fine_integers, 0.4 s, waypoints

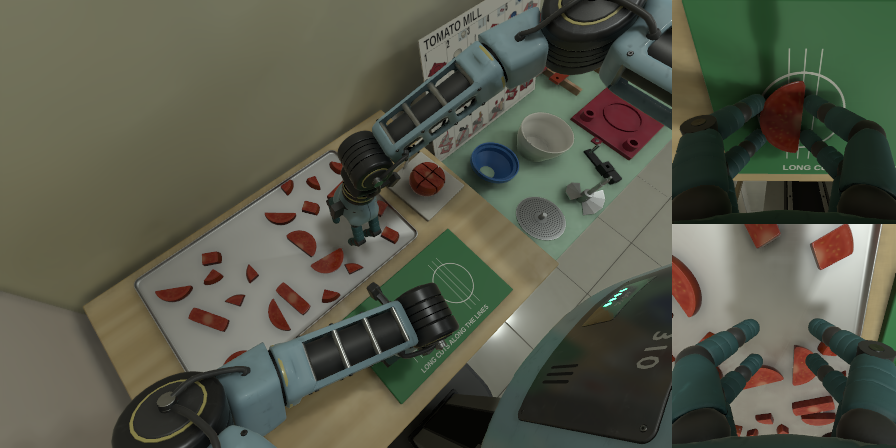R 445 -19 917, 1 4 -100, -99 13 0, 41, tips 19 -29 131, 19 29 131, -19 29 131, -19 -29 131. L 226 58 878, -1 0 -100, 0 -100 0, 32, tips 19 24 131, 19 -24 131, -19 -24 131, -19 23 131. Base. Camera 247 207 1554, 31 -29 -90, -64 -76 2
44527,-1887,91670,-20581,23339,320,4122,1857,-2856,13064,1857,2887,13086,-1857,2888,13086,-1857,-2891,13085,22590,5790,87809,-31376,61,114,3166,1856,2412,13117,1857,-2374,13135,-1857,-2412,13105,-1857,2323,13126,0,0,0

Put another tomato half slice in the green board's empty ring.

44013,546,92131,-20070,22749,1418,4176,1857,-2878,13065,1857,2928,13088,-1857,2930,13088,-1857,-2932,13087,22675,5934,89883,-31375,61,112,7662,1856,4612,13118,1857,-4674,13135,-1857,-4612,13105,-1857,4623,13126,44,-24,-6
